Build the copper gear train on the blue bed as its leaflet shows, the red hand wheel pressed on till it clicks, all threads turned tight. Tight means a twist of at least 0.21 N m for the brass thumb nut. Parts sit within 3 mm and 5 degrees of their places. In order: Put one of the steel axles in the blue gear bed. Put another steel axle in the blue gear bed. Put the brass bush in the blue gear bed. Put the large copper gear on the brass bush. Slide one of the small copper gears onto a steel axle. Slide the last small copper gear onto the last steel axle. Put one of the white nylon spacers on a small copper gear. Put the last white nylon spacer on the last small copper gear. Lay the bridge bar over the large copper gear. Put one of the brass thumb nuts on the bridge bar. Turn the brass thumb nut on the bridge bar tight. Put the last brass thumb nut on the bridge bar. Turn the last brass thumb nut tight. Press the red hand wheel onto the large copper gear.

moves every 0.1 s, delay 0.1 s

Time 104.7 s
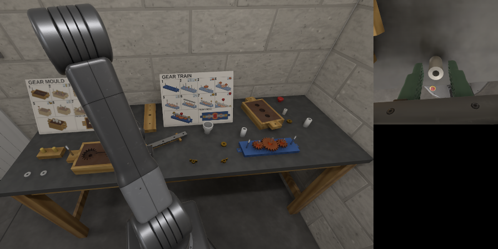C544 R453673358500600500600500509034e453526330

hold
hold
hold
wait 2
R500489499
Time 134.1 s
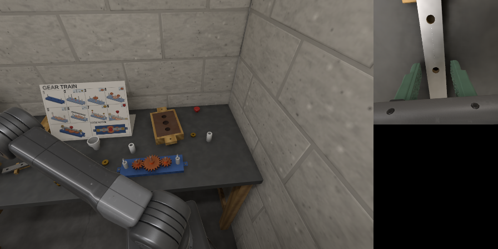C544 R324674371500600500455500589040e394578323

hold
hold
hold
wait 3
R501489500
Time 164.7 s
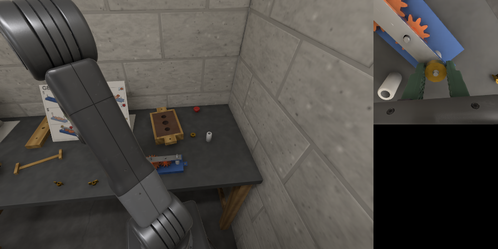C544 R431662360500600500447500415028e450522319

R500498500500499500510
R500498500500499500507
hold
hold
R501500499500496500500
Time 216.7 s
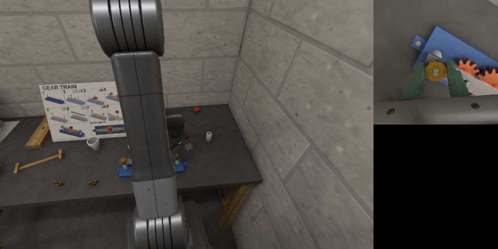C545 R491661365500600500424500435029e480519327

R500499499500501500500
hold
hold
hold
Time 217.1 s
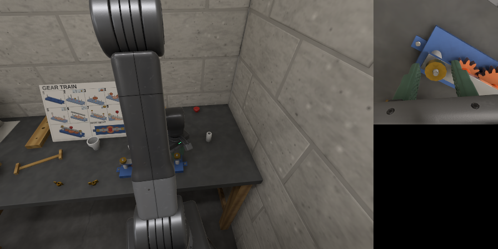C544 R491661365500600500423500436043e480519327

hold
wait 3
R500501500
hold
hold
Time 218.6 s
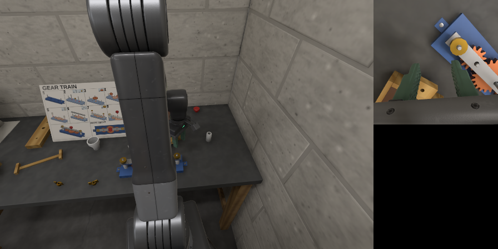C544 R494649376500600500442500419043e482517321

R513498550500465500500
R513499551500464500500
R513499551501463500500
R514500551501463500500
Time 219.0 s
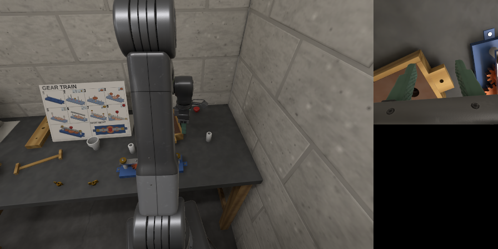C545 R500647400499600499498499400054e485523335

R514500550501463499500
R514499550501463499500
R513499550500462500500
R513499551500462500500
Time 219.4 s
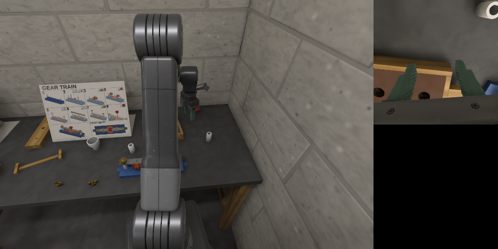C545 R507647423500600500552500415054e487532349

R513500551501463500500
R513500550501464500500
R513500550501464500500
R513503549501464500500
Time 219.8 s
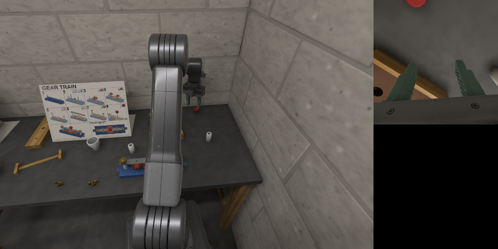C545 R513648445500600500589500455054e491545363

R512507546500465500500
R510515538501470500500
R507522529501477500500
R504523516501487500500
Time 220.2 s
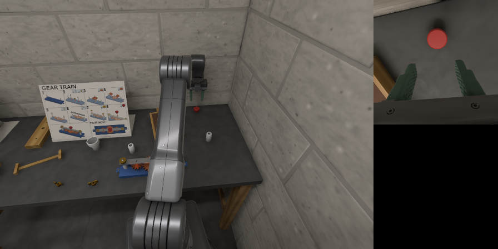C545 R518653463500600499600500502054e494565377

R501519507
R500510501
hold
hold
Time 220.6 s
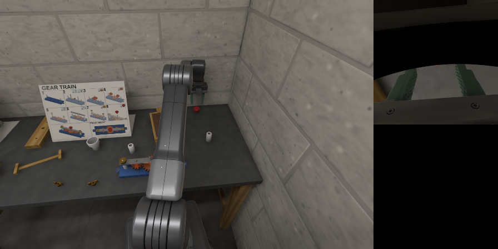C545 R519660467500600500600501509054e495574382

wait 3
R499498499
hold
R499498499
hold
hold
R499507499
R499517499
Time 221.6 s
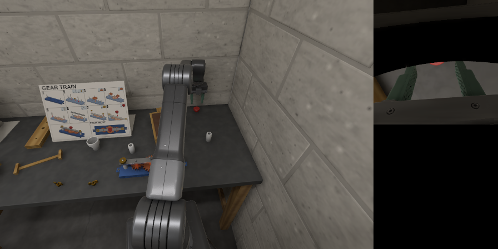C545 R519660467500600500600500509054e494573381

R499526500
R500529500
R500524500
R500516499
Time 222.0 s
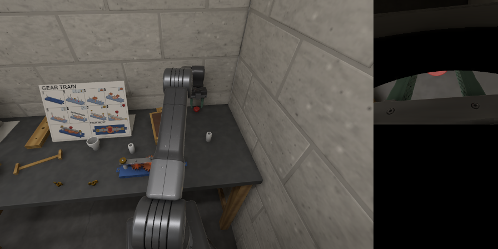C545 R519670467500600500600500509054e495579384

R499506499
R499501498
hold
R500499499500500499460
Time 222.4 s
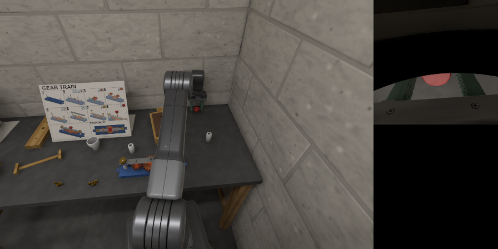C545 R519675467500600500600500509054e495581384

R500499499500500499460
R499499499500500500460
hold
hold
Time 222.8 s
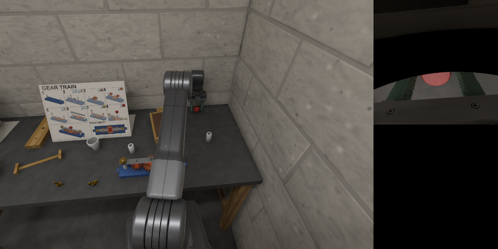C545 R519675467500600500600500509054e495581385

R499499499500500500461
hold
hold
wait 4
R500489499
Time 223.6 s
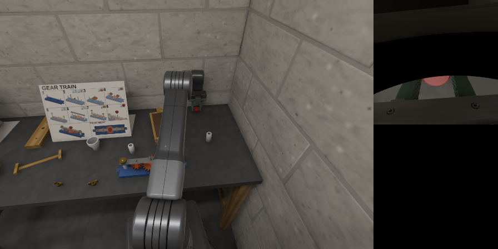C545 R519675467500600500600500509038e495581385

R500476498
R498461496
R495453491
R489453481
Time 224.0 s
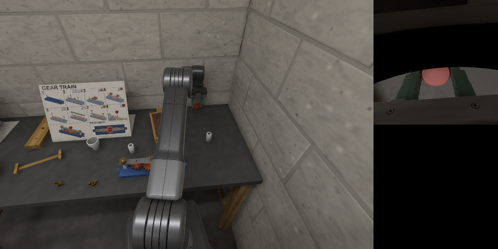C545 R518666467500600500600500509038e494576382

R484459470
R478471460
R475484454
R474493451
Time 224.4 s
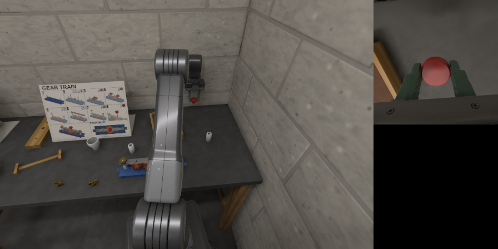C545 R512649455500600500600500509038e490555371

R474497451
R474499451
R473499451
R473499451
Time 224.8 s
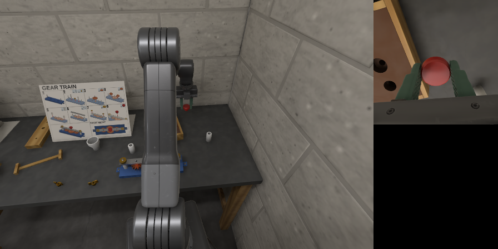C545 R502647437500600500600500509038e485539357

R473499450
R474499450
R474499451
R474499452
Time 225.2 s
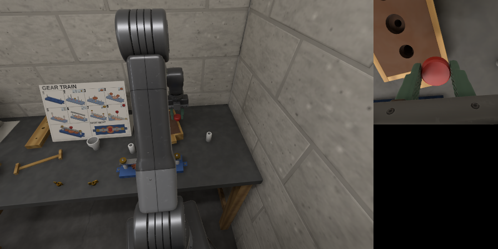C545 R489647413500600500600500509038e479528343

R474499451
R474499451
R474500451
R474500451
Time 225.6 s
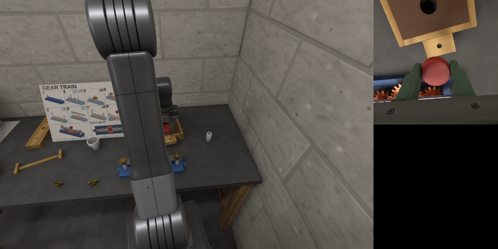C545 R477647392500600500600500509038e475521329

R474500451
R475503452
R477507456
R484511469
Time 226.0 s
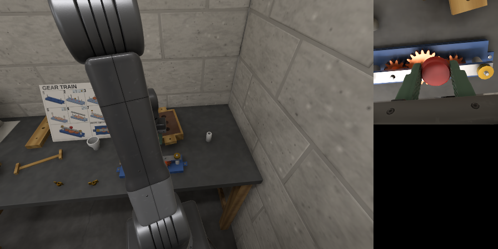C544 R466648371501600500600499509038e472516316

R491512483
R496509494
hold
hold
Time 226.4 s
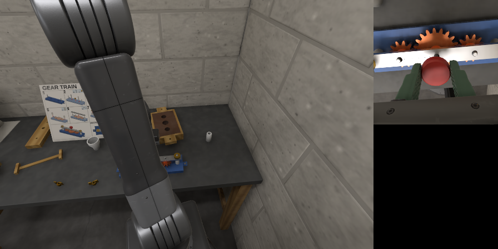C544 R461653362500600500600500509038e469516314

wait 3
R501500500
hold
R501500500
hold
hold
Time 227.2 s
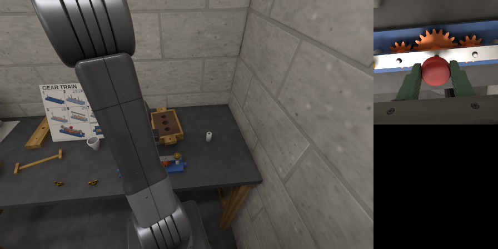C544 R461653363500600500600500509038e469516314

R500501500
R500504500
R501506500
R501506499
R500508499
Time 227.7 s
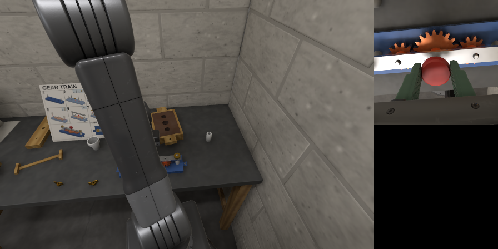C544 R461654363500600500600500509038e468516316

R500509499
R500506500
hold
hold
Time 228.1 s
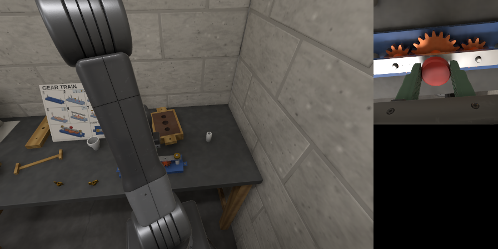C544 R461658363500600500600500509038e466518319

hold
R500504499
R500507499
R500510499
R500513500
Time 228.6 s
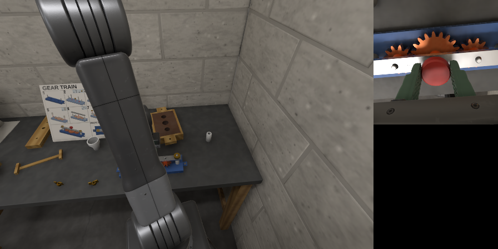C544 R461658363500600500600500509038e466518320

hold
hold
R500509500
R500505499
R500500499
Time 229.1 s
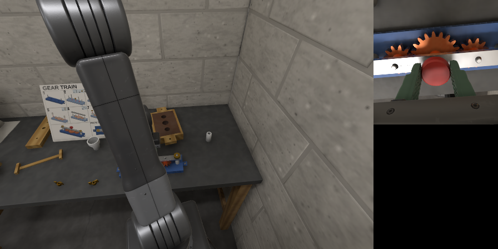C544 R461658363500600500600500509038e466518320

R500496499
hold
R500496500
hold
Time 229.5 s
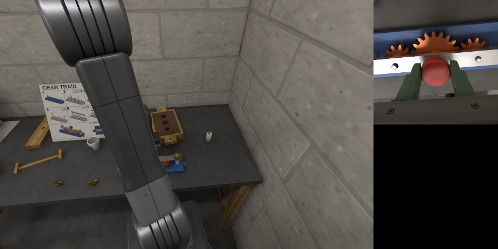C545 R461657363500600500600500509038e467518319

hold
R500499499
R500501499501500500516
R500501499
hold
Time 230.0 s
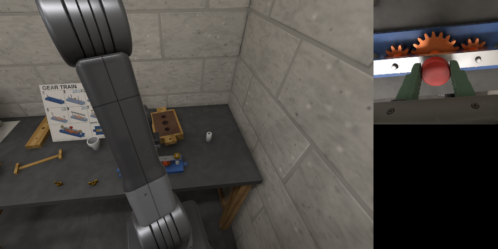C544 R461658363500600500600500509038e466518319

hold
hold
hold
R500499500
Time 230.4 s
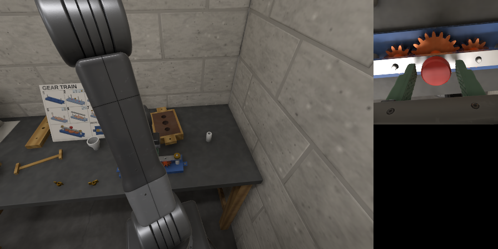C544 R461658363500600500600500509054e466518319

R500491500
R501480499
R502466497
R502457494
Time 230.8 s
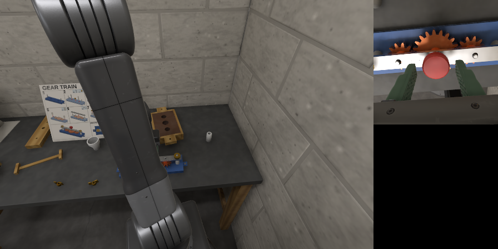C545 R461654363500600500600500509054e469516315

R505457484
R508463476
R508474477
R505484483
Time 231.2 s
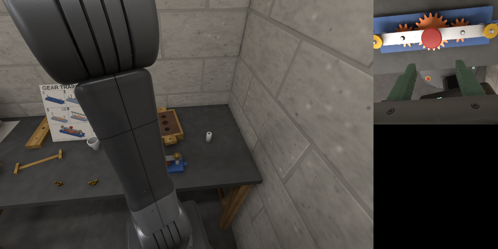C544 R463636357500600501600500509054e480511294

R502493491499500500500
R501498497
hold
hold
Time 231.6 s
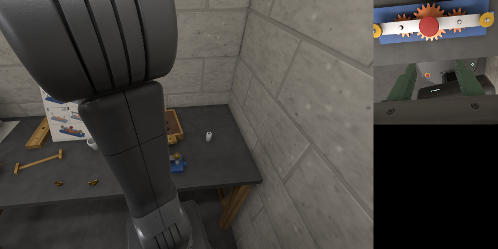C544 R464632352500600500600500509054e484510287

hold
hold
hold
hold
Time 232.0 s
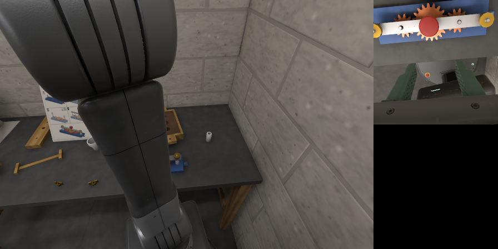C544 R464632352500600500600500509054e484510287

hold
hold
hold
hold
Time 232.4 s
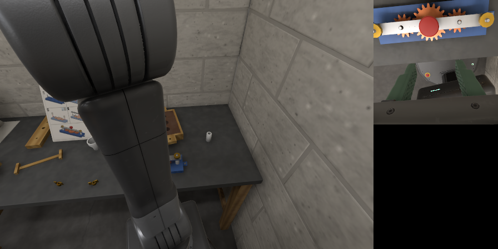C544 R464632352500600500600500509054e484510287

done
